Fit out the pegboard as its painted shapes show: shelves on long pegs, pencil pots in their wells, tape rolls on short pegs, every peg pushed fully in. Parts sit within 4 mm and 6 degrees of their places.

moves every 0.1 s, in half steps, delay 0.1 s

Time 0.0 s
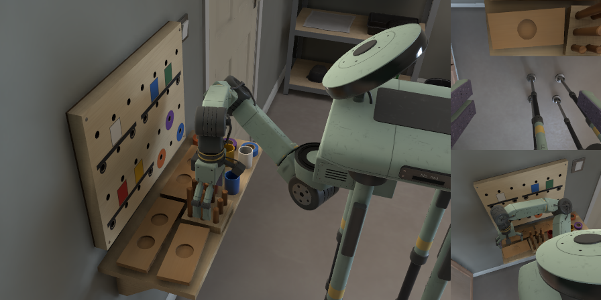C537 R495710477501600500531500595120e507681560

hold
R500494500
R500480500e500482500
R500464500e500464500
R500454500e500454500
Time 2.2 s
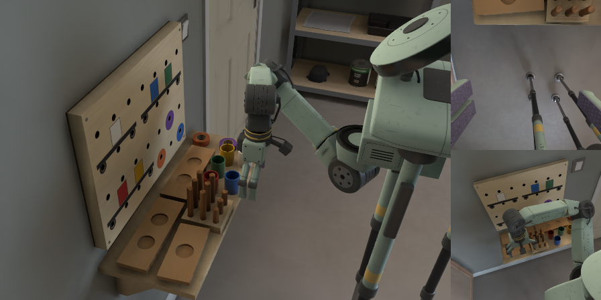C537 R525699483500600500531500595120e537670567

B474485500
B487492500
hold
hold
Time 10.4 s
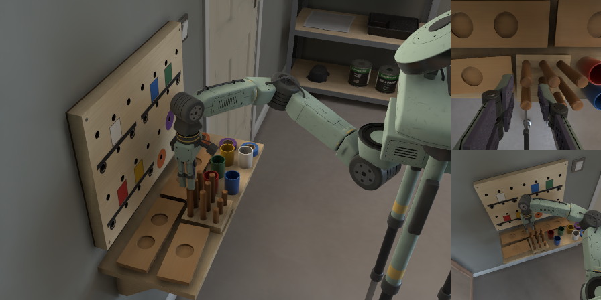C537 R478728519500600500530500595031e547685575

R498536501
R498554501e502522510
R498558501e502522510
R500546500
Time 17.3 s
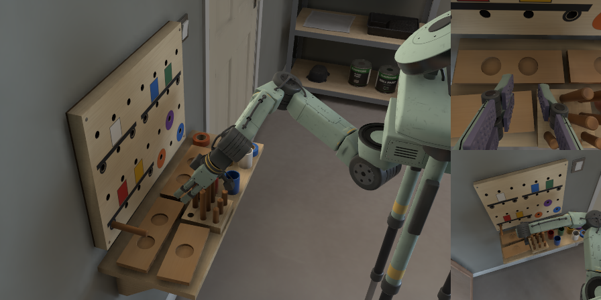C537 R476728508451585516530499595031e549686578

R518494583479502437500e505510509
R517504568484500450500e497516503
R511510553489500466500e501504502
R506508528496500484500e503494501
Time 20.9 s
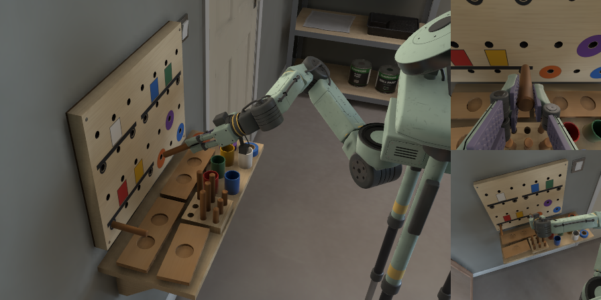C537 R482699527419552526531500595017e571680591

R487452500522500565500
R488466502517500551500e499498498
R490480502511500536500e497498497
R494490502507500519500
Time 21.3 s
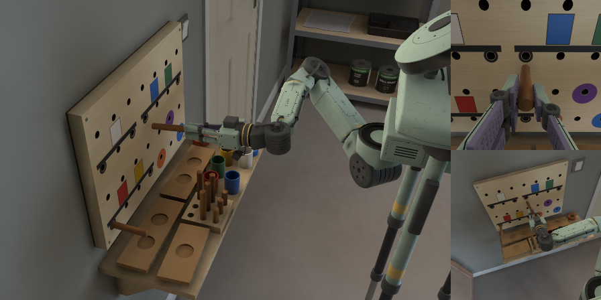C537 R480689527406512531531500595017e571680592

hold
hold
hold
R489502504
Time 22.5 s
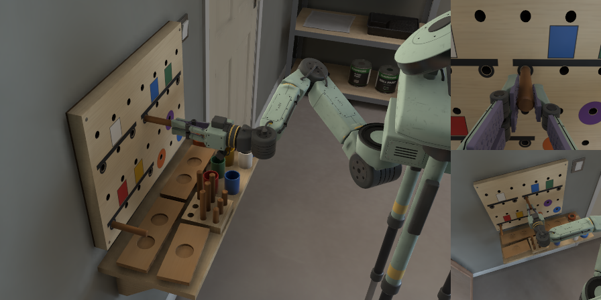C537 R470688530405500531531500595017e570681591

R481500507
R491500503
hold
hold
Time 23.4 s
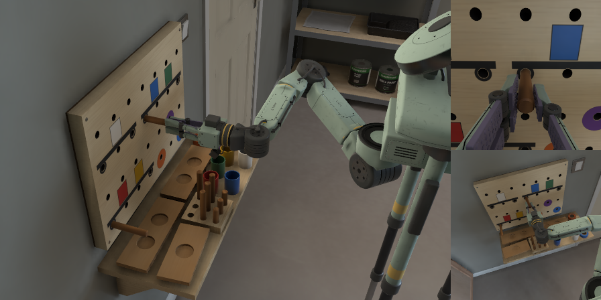C537 R466688531405500531531500595022e568682591

hold
hold
R502500499
R516500496
R533500490
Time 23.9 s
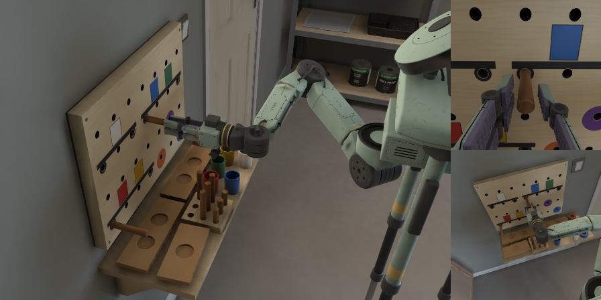C537 R466688531405500532532500595031e568682591

R548500485e502522510
R553502483499500498500e499526509
R545516483493500481500e499512503
R536528482486500462500e497498499
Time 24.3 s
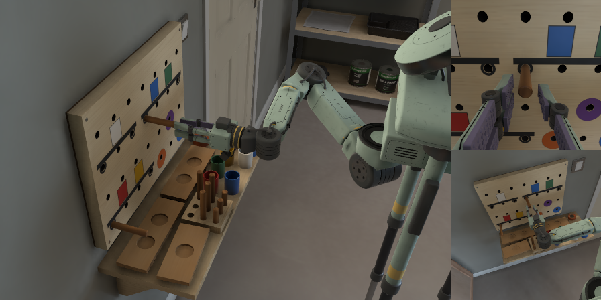C537 R475688528405501531531500595031e569685593

R530544478483500447500e484500491
R528558477481500437500e482488485
R523566477477500432500e479488482
R520564478477502432500e470498481
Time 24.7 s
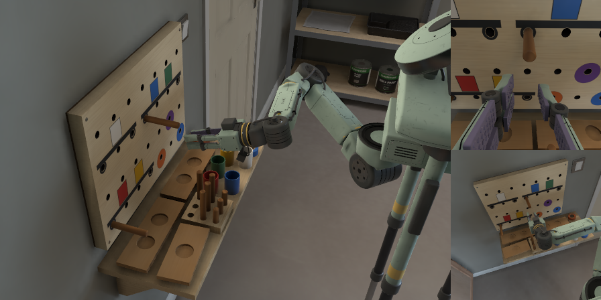C537 R482695525409530530531500595031e567684591

R514566480476500430500e460514478
R512566481476500430500e456522478
R508566482476500430500e459514475
R507566485478500429500e466494472
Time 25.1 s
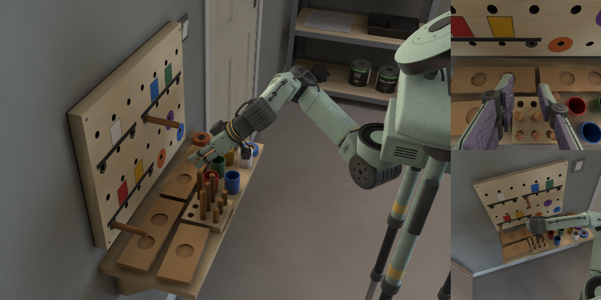C537 R485710520440578520531500595031e560686587

R505566485477500432500e471492474
R506562487479500437500e464508473
R505552490483500449500e468512476
R504536492488500466500e480500482
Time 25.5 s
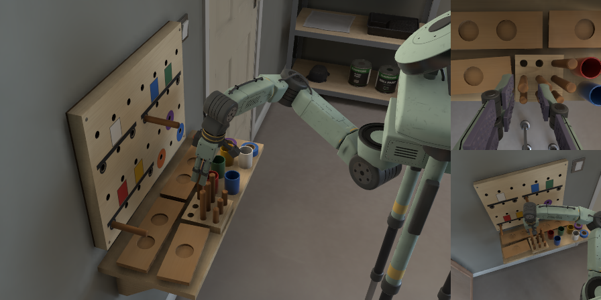C537 R487724517484599506531500595031e552686581

R503518497494500483500e492494490
R502506499
hold
hold
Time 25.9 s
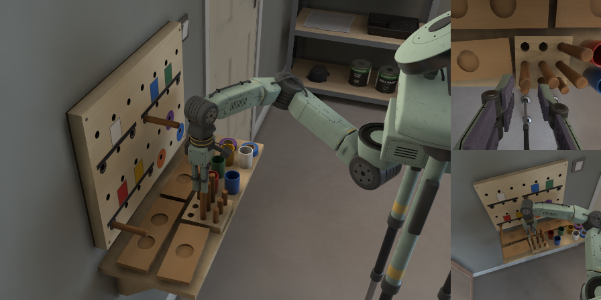C537 R487729516501600500531500595031e550686578

R500516500
R499536498
R497554499
R498558501
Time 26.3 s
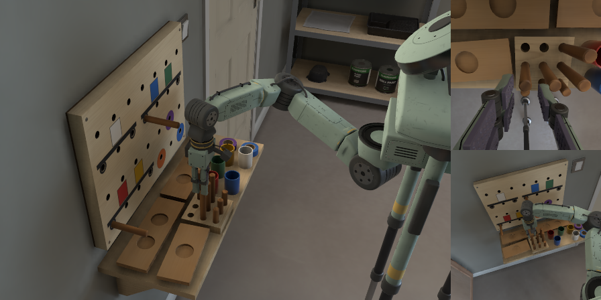C537 R487732516500600500531500595031e549688579

R500546500499500503500
R500528500499500503469e505508507
R502512499
hold
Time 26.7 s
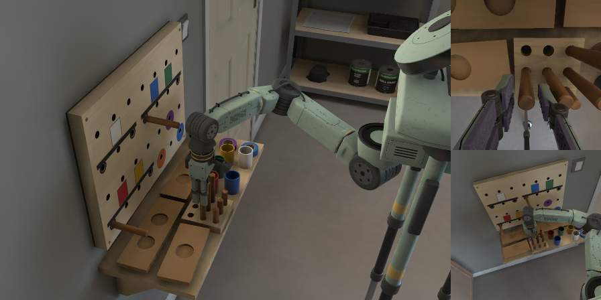C537 R487741516499600500531500595030e549693581

hold
hold
hold
R500496500
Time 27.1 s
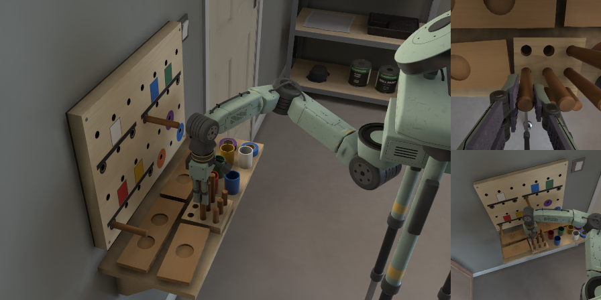C537 R487742516499600500531500595017e550693581

R500484500
R500468500
R500446500
R497434499501500502500
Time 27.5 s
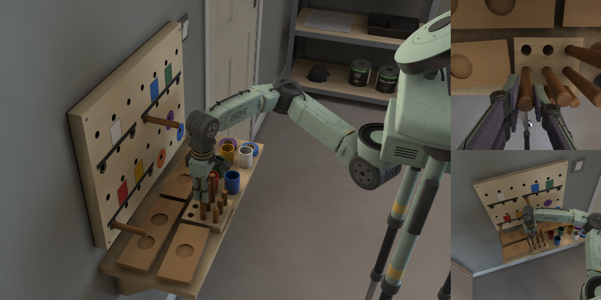C537 R487739516499600500531501595017e550691580

R493432486507500519500
R485438469514500538500e513444489
R475430443518500555500e510430475
R468420424521500563500e492442460
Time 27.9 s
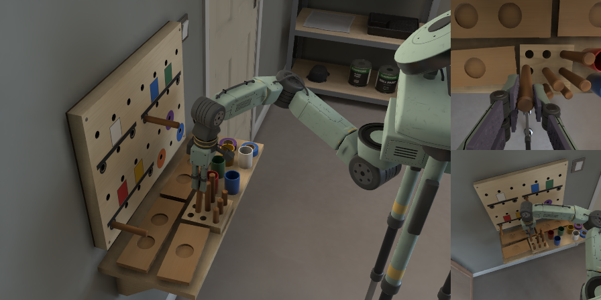C537 R486727514491600503531500595017e551683578

R464418413522500566500e472462448
R462426414521500569500e459482440
R459428413522500571500e457480430
R458434415523500568500e455486425
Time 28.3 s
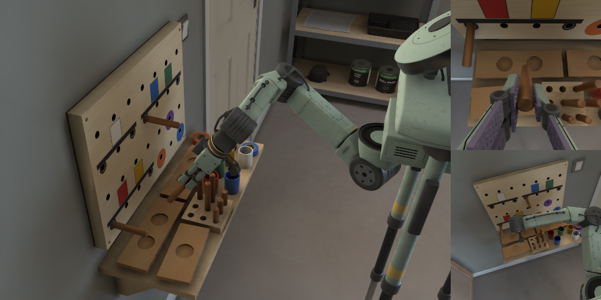C537 R478709496444580519531500595017e546674568

R458440422523500568500e458488422
R458444426521500569500e459500423
R455448436520498567500e459516430
R452456445521498563500e462524437
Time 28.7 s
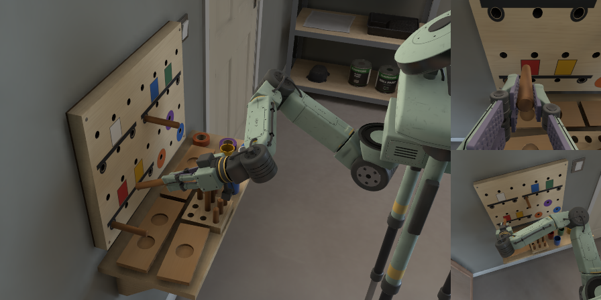C537 R470696479413540529532500595017e537671551

R458468462519500551500e470526453
R470478477513500536500e479528472
R482490492507500519500e488522490
hold
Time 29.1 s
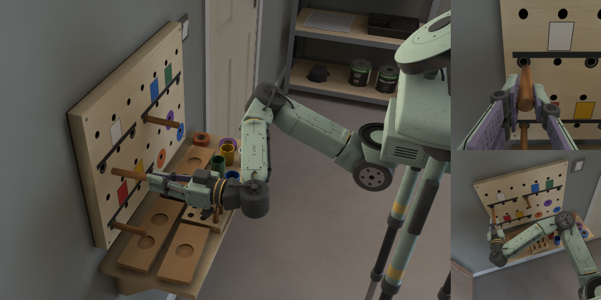C537 R462688470405503531531500595017e531677541

hold
hold
hold
hold
hold
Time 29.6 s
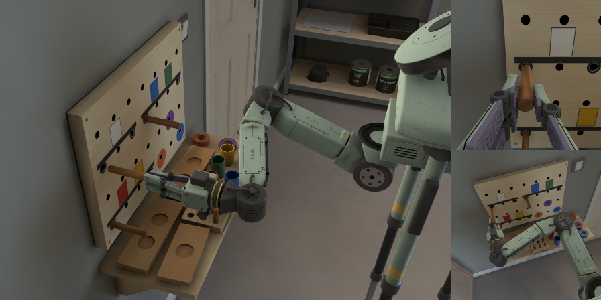C537 R461688470405500531531500595017e530678540

R498502501
hold
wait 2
R491502503
R479502508501498502500
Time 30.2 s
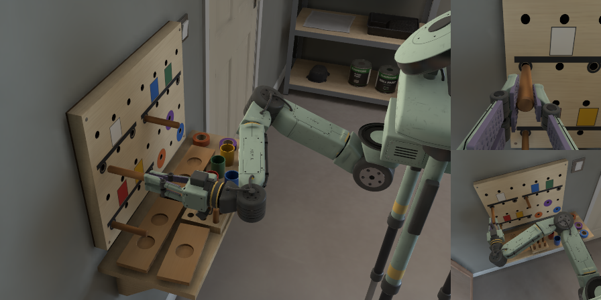C537 R460688470405500531531500595017e530678540

R476502509
R477502508
R476500509
R470500511e503500508
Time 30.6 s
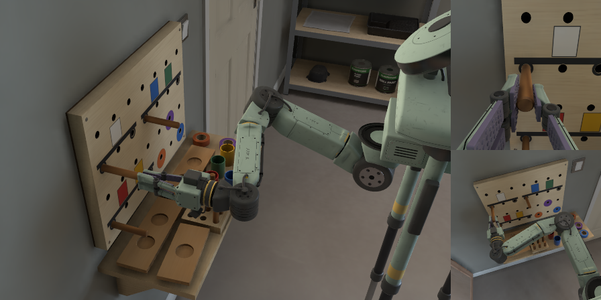C537 R456688472405499530530500595017e530679542

R468500512e502498506
R471500508
R476500509
R481500507
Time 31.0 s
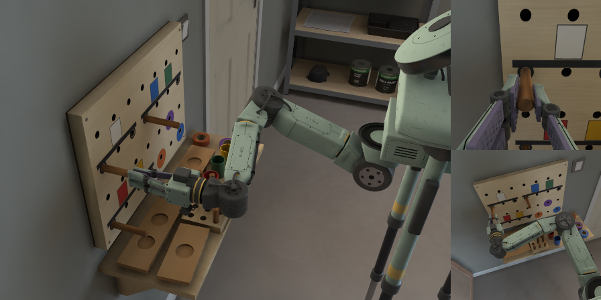C537 R449688474405499530530500595017e530679543

R489500504
hold
hold
hold
R497502503
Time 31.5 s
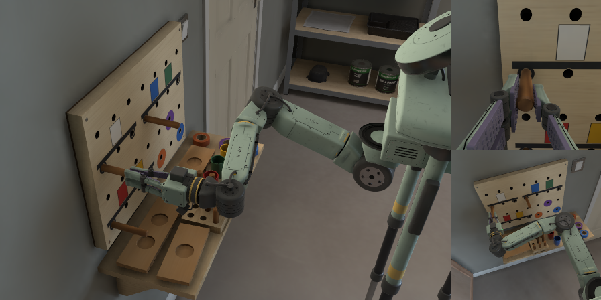C537 R448688474405499530530500595017e530680543

R499502503500500500514
hold
hold
hold
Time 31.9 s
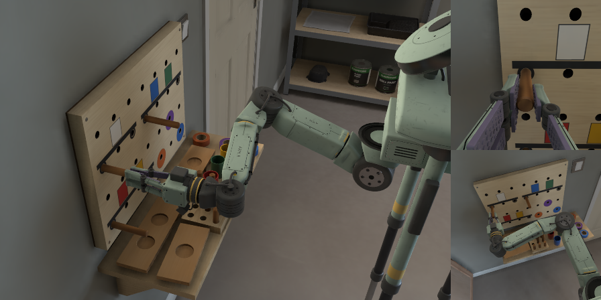C537 R448688474404498530530500596017e530680543

R498500501
hold
hold
hold
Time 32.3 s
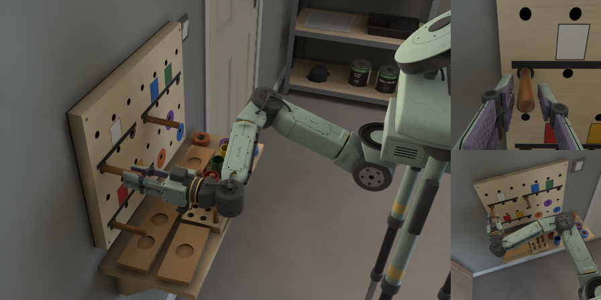C537 R448688474405499530530500595031e530680543

R502500499
R517500494
R533500490e503490497
R548500485e504486492
R555502486500500496500
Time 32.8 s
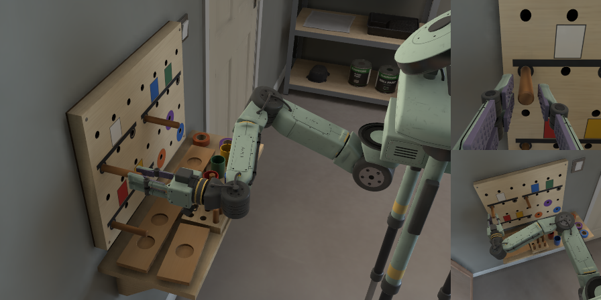C537 R452688473405499530530500595031e530680543

R556518507503500480500
R555536539507498461500
R558554572511496443500e534500581
R565564595511494430500e546506602
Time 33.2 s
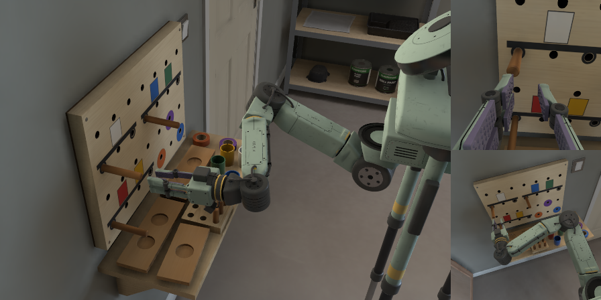C537 R464693477405515529528491596031e532678547

R565568606510490424500e555518610
R559566608508484418500e558530606
R548560597506480419500
R544554590504476418500e548532572
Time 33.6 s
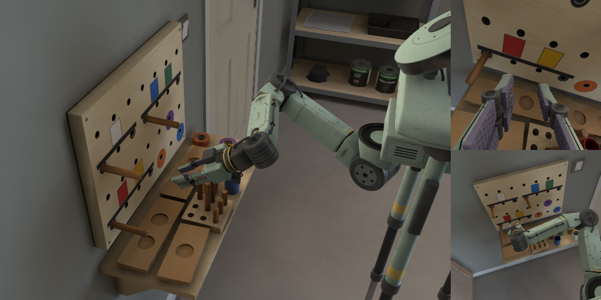C537 R477707498424561523508474596031e543682568

R539552584499472422500e549514557
R536552581495470423500e541506542
R535556577491468424500e535500532
R534560569489468429500e523504521
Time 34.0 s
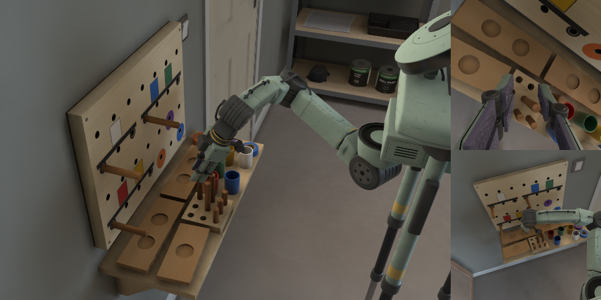C537 R484716513458590513478477595031e553686581

R530554557488476445500e516502513
R521544541490484461500e505512509
R513526523494492479500e502512506
hold
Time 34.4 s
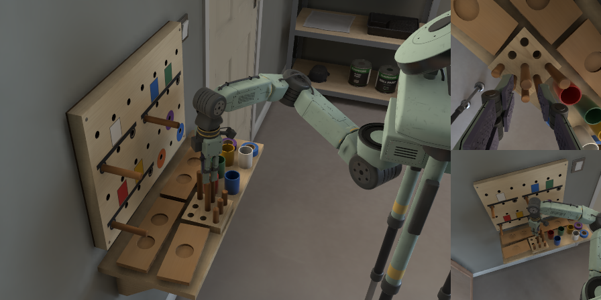C537 R490728526499600500455499589031e556687585

hold
hold
hold
hold
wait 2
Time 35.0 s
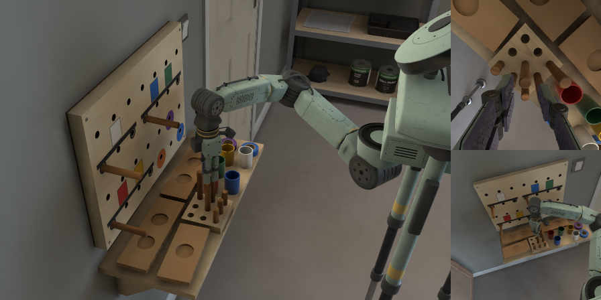C537 R491728526500600500455500589031e556688585

hold
R500516500
R497536499
R497554499
R499558498
R500546500e502516506
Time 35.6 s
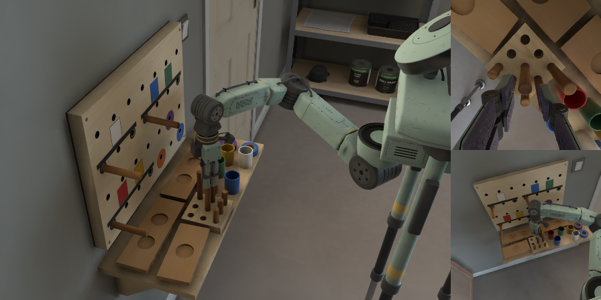C537 R490735526500600500455500589031e556692586

R500528500500500500469e501506502
R500510500
R500504500
hold
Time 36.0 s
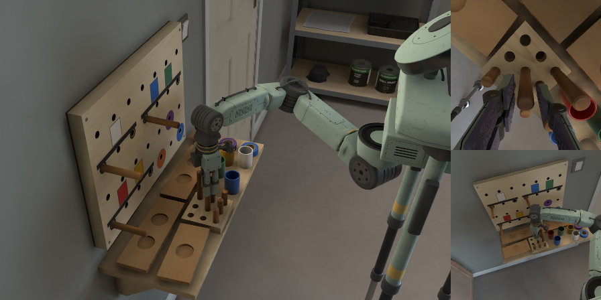C537 R490741526500600500455500589029e556694587

hold
hold
hold
hold
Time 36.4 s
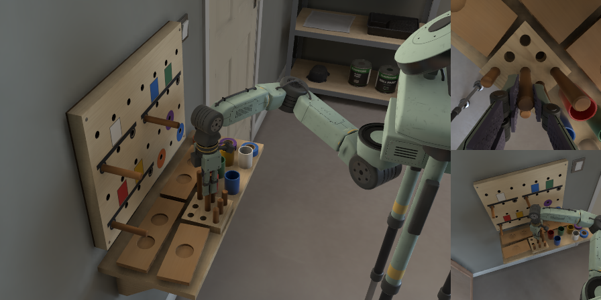C537 R490742526500600500455500589017e556694587

R500498500
R500484500
R500468500
R502448499
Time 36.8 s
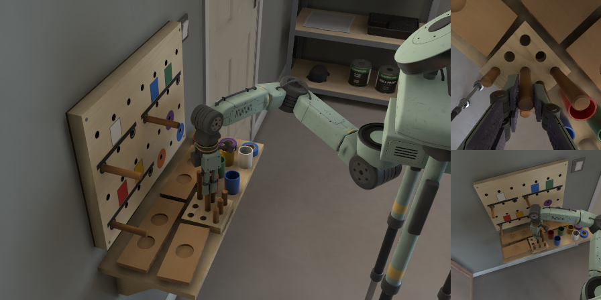C537 R490741526500600500455500589017e556694587

R502432499
R509420501e505460492
R521416505e516454496
R546416521500498500500e536458512
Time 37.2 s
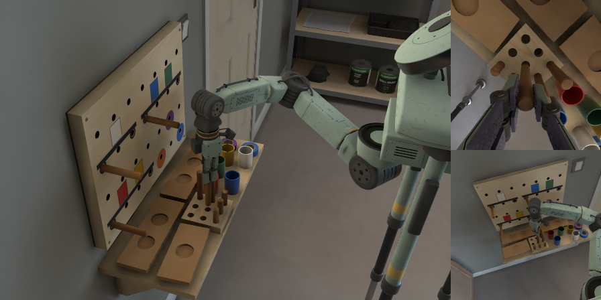C537 R491727526500600500455500589017e556688585

R568416539501492502500e559466527
R569424560509478520500e589474544
R554438572519466540500e621468551
R533452577526464552500e632482552
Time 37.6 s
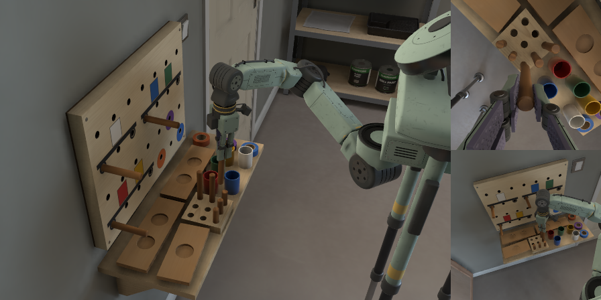C537 R502710533493600502449495586017e568680590

R518460577531464557500e622512547
R502464576537468559500e608542544
R496464576538472558500e602558539
R490464578541476560500e602570533
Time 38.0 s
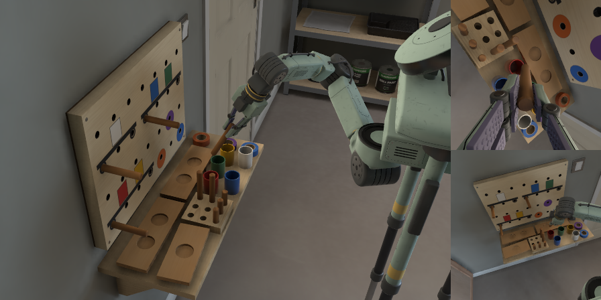C537 R507701550452586516439454565017e594682601

R485466580543478559500e602586529
R478468580545480558500e594598519
R477470581547484557500
R475470584549490559500
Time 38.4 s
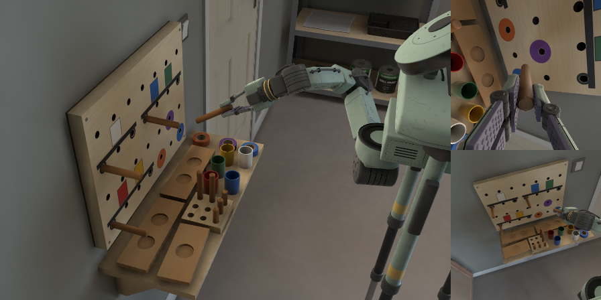C537 R504694566419552526458417536017e614699606

R475474577546494556500
R477482560536496544500
R482492539522498530500
R488498519510500516500
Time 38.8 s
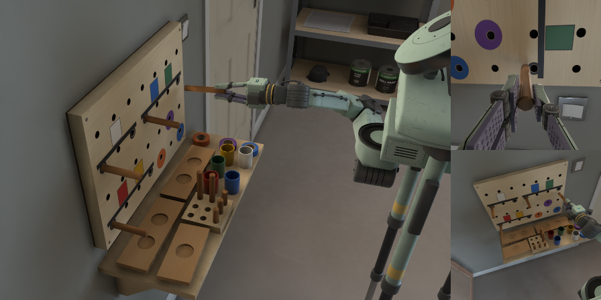C537 R499688582405508531493400505017e626724605

R495500508
R500500500501500502500
R500500500
hold
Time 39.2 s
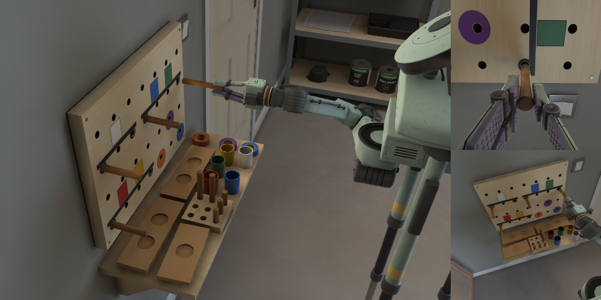C537 R497688584405500531500400500017e626730604

hold
R488500502
R477500506
R473502508
